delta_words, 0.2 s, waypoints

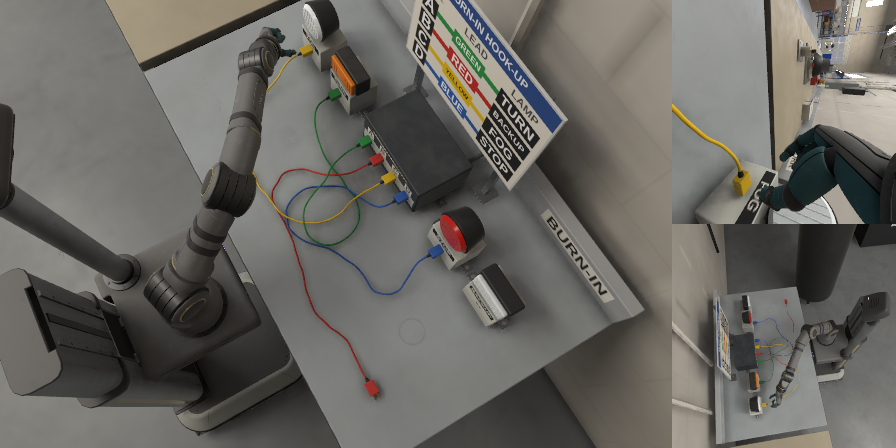R -125 1147 851, 60 71 38, -53 0 85, 25, tips 13 14 104, 13 64 105, 5 37 62. Base. Camera 1255, 0 95 32, 100 0 0

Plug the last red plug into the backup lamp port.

R left 2 up 2 near 1 tipaway 0 close 1t500500500i500500500m500500500
